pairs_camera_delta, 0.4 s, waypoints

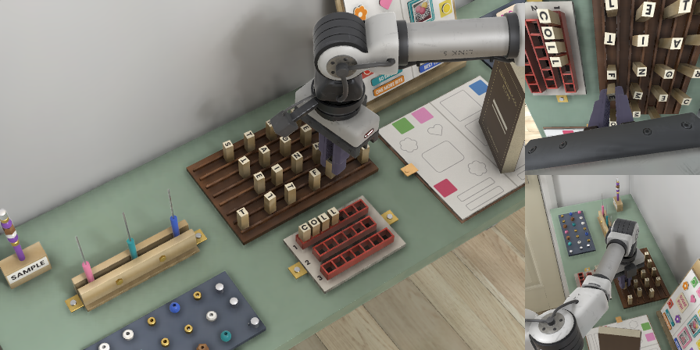R 100 -20 1241, 2 61 79, -71 -55 44, 11. Camera 1769, -2 -61 -79

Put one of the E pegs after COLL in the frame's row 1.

position x=+6 y=+12 z=-58 rotation rx=+0.2 ry=+4.2 rz=+5.6 grip=-4
